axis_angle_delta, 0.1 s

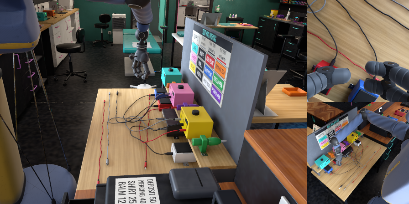R 730 -102 988, 2 0 -100, -24 97 0, 20, tips 0 -23 158, 15 20 160, -15 20 160. Base. Camera 304 -1469 1501, 32 85 -43, 94 -33 5

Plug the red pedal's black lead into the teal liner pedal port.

position: -1.5 2.7 -0.1; rotation: 0.01 0.01 1.00 9.6; gripper: 2.1; index: 0.0 0.0 0.0; middle: 0.0 0.0 0.0
base: 0.0 0.0 0.0
